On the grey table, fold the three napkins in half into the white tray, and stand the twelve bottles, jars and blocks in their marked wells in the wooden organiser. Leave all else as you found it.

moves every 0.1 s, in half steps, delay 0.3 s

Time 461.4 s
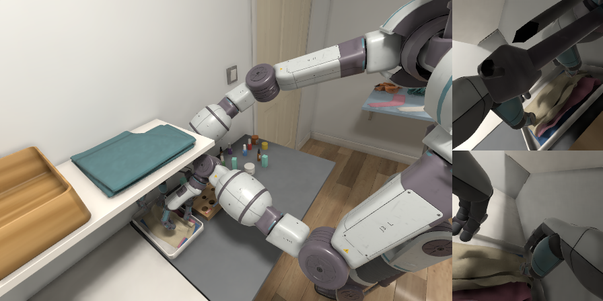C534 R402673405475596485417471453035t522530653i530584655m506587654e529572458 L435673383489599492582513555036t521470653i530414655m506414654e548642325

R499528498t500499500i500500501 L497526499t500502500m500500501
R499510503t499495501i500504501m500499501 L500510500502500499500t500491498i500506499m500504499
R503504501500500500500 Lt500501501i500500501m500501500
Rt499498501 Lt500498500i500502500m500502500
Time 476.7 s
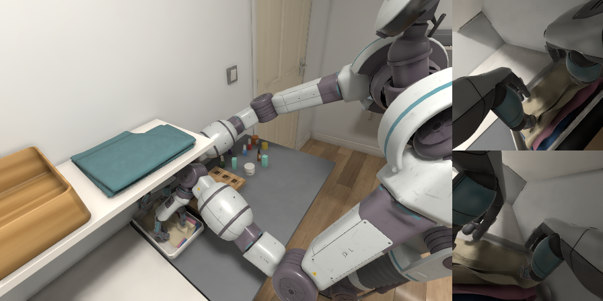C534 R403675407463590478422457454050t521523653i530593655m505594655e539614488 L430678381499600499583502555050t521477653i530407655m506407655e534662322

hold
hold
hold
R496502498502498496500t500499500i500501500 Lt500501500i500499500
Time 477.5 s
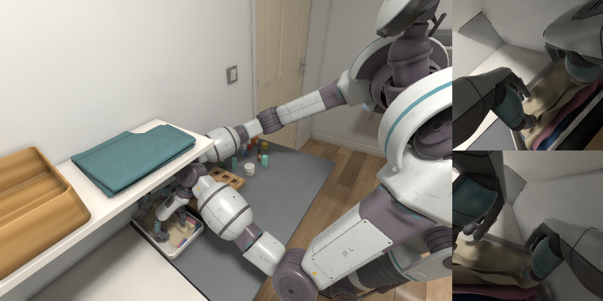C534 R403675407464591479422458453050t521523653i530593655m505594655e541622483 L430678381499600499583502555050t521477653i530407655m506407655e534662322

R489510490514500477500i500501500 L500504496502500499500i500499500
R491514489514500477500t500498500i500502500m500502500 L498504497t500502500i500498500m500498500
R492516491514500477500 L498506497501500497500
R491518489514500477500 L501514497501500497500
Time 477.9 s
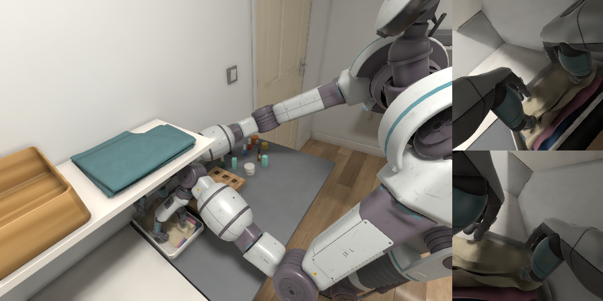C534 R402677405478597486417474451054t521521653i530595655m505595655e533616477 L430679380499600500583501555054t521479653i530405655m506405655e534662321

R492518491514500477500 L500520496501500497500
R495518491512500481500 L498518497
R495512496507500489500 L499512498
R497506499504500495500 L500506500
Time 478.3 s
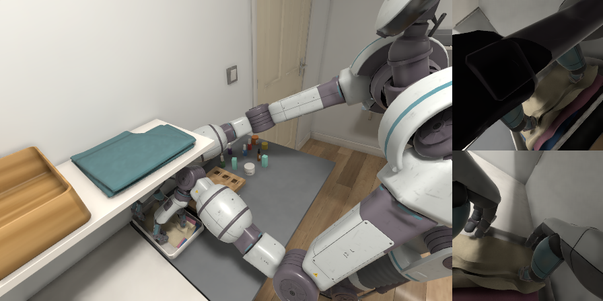C534 R401680404492600495415490449056t521520653i530596655m505596655e528612470 L430680380501600501583499555056t521480653i530403655m506403655e534662321

Rt501500500
hold
L500500500
hold
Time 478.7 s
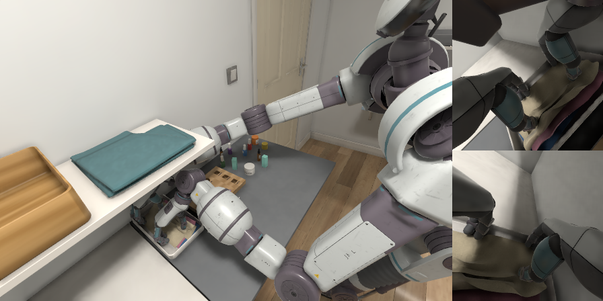C534 R400683402502600500414502448057t521520653i530597655m505597655e523609462 L430683379502600501583498555057t521480653i530403655m506403655e535663321

Rt500499500
L501498502
L502496503
L503494505
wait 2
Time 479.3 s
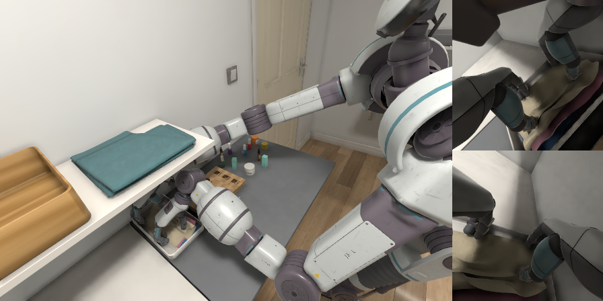C534 R400683403501600501414502448057t521519653i530597655m505597655e523609462 L430683379502600501583498555057t521480653i530403655m506403655e535663321

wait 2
R500502500 L500502500
L502504499
R500502500t500499501 L502506499
R500502500 L500506500
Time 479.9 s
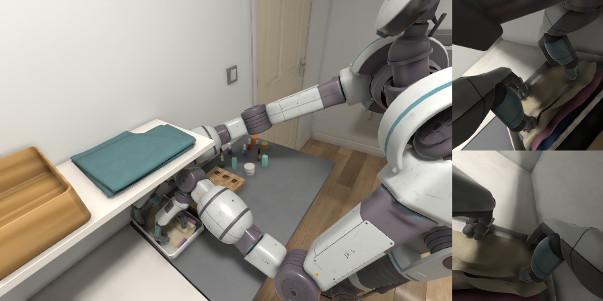C534 R400683403501600501414502448057t521519653i530597655m505597655e523610462 L430683380502600501583498555057t521480653i530403655m506403655e535663321

R500504500
L500504500
L500506500
Rt501500500 L500506500
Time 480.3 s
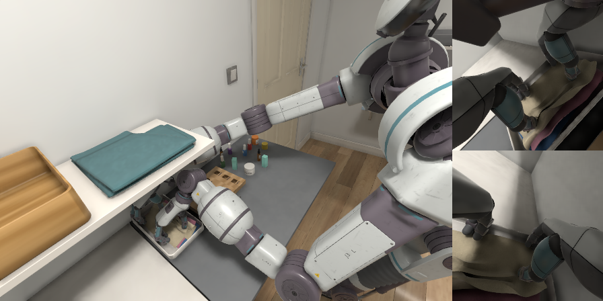C534 R400684402501600501414502448057t521519654i530597655m505597655e523610462 L430684380502600501583498555057t521480653i530403655m506403655e536663321

R501504502t501500499 L500506500
hold
R500504500
Rm501500500
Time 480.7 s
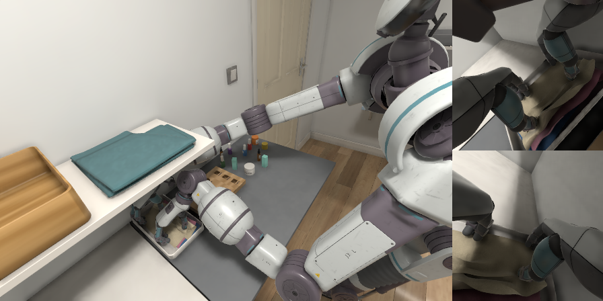C534 R400684403501600501414502448057t521519654i530597655m505597655e523610462 L430684380501600501583498555057t521480653i530403655m506403655e536663321

hold
Lt501501500
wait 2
Rt500502500i500498500m500498500 Lt500498500i500502500m500502500
Rt500506500i500495500 Lt500494500i500504500
R500506500t501515498i500490498m500495499 Lt501485498i500509499m500505499
Rt501523496i500485497m500492498 L500506500t502477496i500515498m500508498
Rt501518497 Lt501481496i500513497m500508498
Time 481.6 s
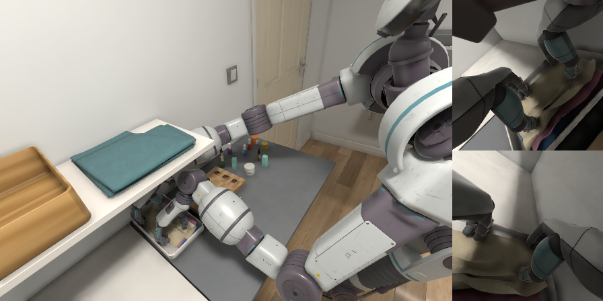C534 R400684403501600501414501448055t522520653i530596655m506596654e523610462 L430684380501600501583499555056t521480653i530404655m506404655e536663321

Rt500508499i500494500m500495500 Lt500491499i500508499m500506500
Rt500499501i500499501m500497501 Lt499501501i500502500
Rt499496502i500501501 L500504500t499505502i500500501m500502501
Rt499496502m499498501 Lt499505502
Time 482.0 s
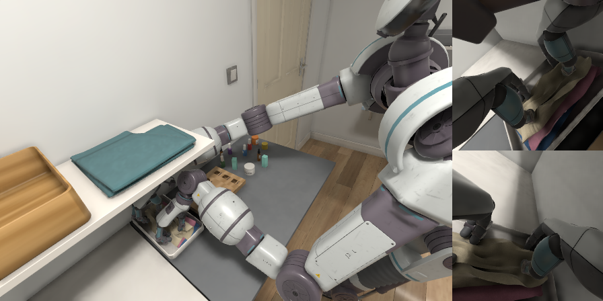C534 R400684402501600501414501448024t523541650i530581652m506588653e523610462 L430685380501600501583498555023t523458650i530418652m506413653e536663321

R498506501t499496502i500501501 Lt499505501i500499501m500502500
Rm500498500 Lt500504501
hold
R501506502t500497500m500499500 Lt500503501i500498501
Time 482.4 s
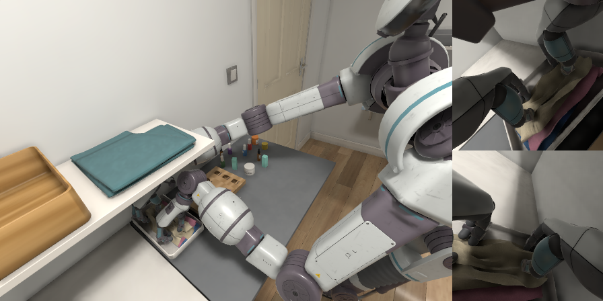C534 R400684402501600501414501448025t522538652i530582653m506585654e523610461 L430685380501600501583499555024t522462652i530419653m506415654e536663321

Rt500495500i500503500m500501500 Lt500505501i500496501m500498501
Rt500491501i500506501m500505501 Lt499509501i500493501m500495501
Rt500490501i500508501m500506501 Lt499510501i500492501m500493501
Rt500491501i500508501m500506501 L500506500t500509501i500492501
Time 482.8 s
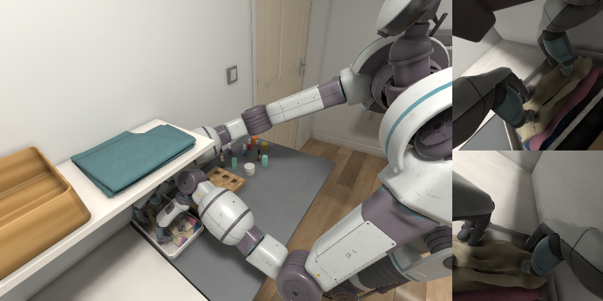C534 R400684402501600501414501448026t522536652i530582654m506584654e523610462 L430684380501600501583498555026t522464652i530418654m506416654e536663321

R498506501t500493500i500507500m500505500 Lt500507501i500493501m500497500
Rt500494500i500505500 Lt500506501
Ri500504500 Li500495500
Rt500501500i500499500m500499500 Lt500501500i500498500m500502500
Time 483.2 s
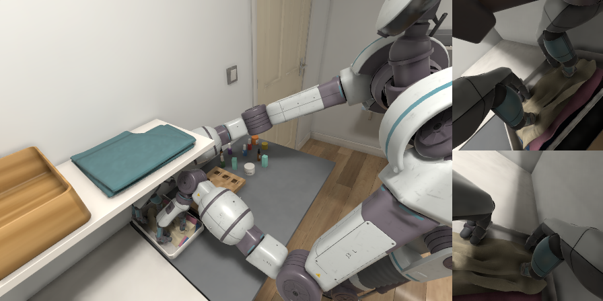C534 R401684402501600500414501448042t521527653i530589655m506590655e523610462 L431684380501600501583498555042t521473653i530412654m506410655e536663321

Rt500508500i500496500 L500504500
Rt502521497i500488498m500494499 Lt501493499i500503500
Rt503533491i500480495m500490497 L498506501t501485498i500509499m500503499
Rt503529491i500481495m500489497 Lt502478495i500514497m500506498
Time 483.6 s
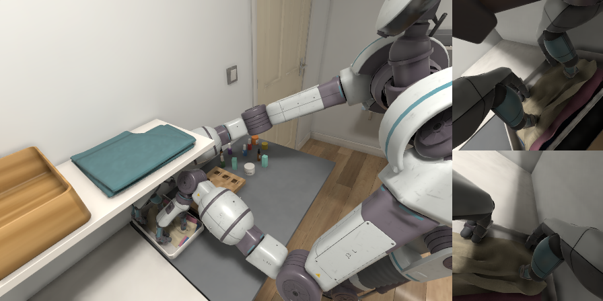C534 R400684402501600500414501448046t521525653i530591654m506591654e523610462 L430684380501600501583498555045t521475653i530409654m506410655e536663321

Rt501512496i500491498m500493499 Lt501484497i500511498
Rt499497502i500499501m500497501 Lt500495499i500504499
Rt499492504i500502502m500500502 Lt499503502i500500501m500501501
R501504502t498487505i500505503m500501502 L502504499t499506502i500498501
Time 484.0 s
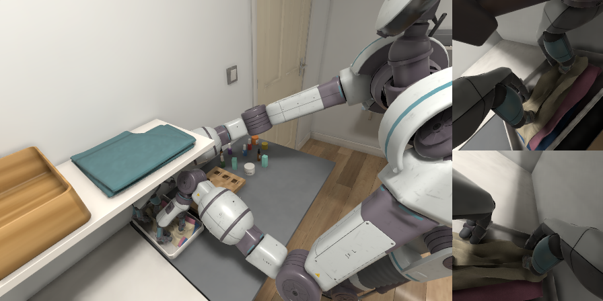C534 R400685403501600501414501448005t524552647i530574651m506581651e523610462 L430685380501600501583498555021t523458650i530419653m506415653e536663321

Rt498488504i500506502 Lt499506502i500498501
R500506500m500500501 L500506500i500499501m500502500
Rt500497501i500503501 Li500499501m500501500
Lt500503501
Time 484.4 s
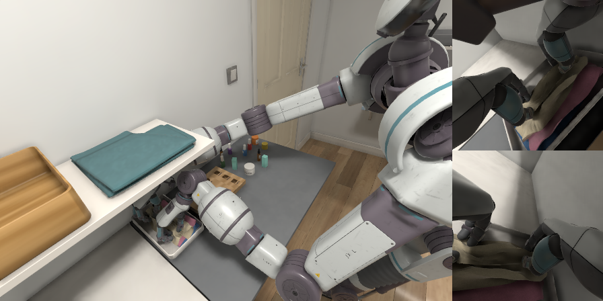C534 R400684403501600501414501448015t522543652i530576653m506580654e523610462 L430685380501600501583498555020t522458651i530420653m506417654e536663321

Rt500496501i500503501m500502501 Lt500505501i500497501m500499501
Rt500493501i500507501m500505501 Lt500508501i500495501m500497501
Rt500491500i500509500m500507500 Lt500510501i500493501m500496500
Rt500491500i500508500 L499506498t500509501m500496500
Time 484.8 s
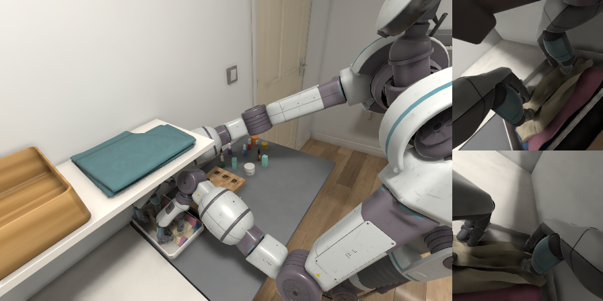C534 R400684402501600500414501448020t521539653i530578654m506580654e523610462 L430684380501600501583498555022t522461652i530420654m506417654e536663321

R498506501t500492500i500506500m500505500 Lt500508501i500494501m500498500
Ri500505501m500504501
Rt500495501 Lt499505500i500495500
Rt500500501i500501501m500500501 L500506500t499500500i500499500m500502500
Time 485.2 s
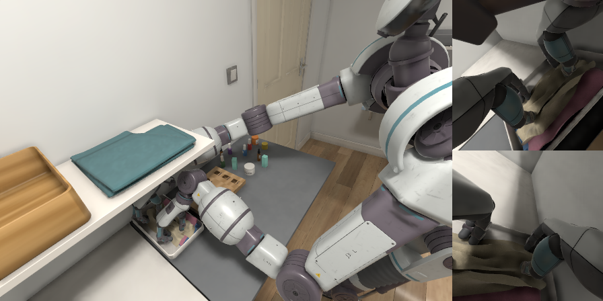C534 R400684402501600501414501448035t521531653i530586654m506586654e523610462 L430684380501600501583498555034t522469653i530415654m506413654e536663321

Rt500501500m500501500 Lt500495500i500503500m500501500
Rt501516497i500491498m500496499 Lt501485498i500510499m500504499
Rt503529492i500482495m500491497 Lt502475494i500516496m500507498
Rt504534488i500478493m500488496 Lt503472491i500519494m500510497
R500504500t503525491i500483495m500490498 Lt502483494i500512496
